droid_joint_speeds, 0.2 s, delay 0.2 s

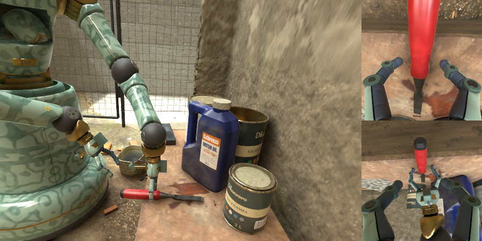R joints 72 11 -109 84 5 -45 -18, 428 91 92, 50 41 -76, -67 74 -4, 45, tips 0 -28 96, 0 28 97. L joints 58 17 -53 40 48 -53 -32, 511 163 17, 12 -10 -99, -66 74 -15, 43, tips 0 27 96, 0 -27 97. Torso joints 23. Camera 850 -117 413, -63 69 -36, 72 69 6

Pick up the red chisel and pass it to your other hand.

[-0.04, -0.08, 0.00, -0.19, -0.01, 0.11, -0.01, 0.46, 0.000, 0.000, 0.000, 0.000, 0.000, 0.000, -0.09, 0.30, 0.00, 0.73, -0.10, -0.34, 0.35, 0.48, 0.000, 0.000, 0.000, 0.000, 0.000, 0.000, 0.000]
